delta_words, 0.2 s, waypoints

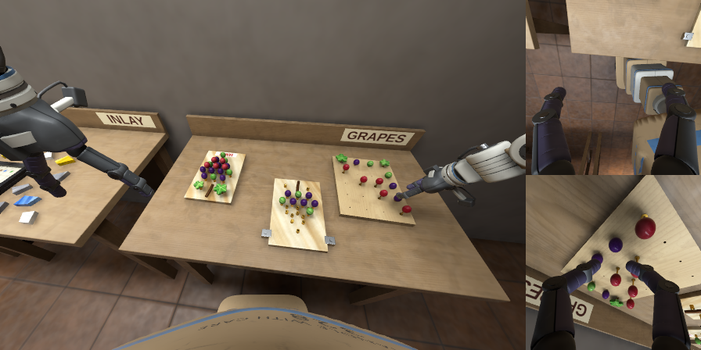R 478 473 351, -4 93 38, -85 17 -50, 33, tips 0 -25 146, 0 25 147. L -272 236 176, 0 100 0, 100 0 1, 126, tips 0 75 146, 0 -74 147. Base. Camera 557, 0 75 67, 100 0 0

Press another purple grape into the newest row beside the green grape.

R right 7 down 3 away 1 tipaway 0 open 1t500500500i500500500 L right 0 B500500500
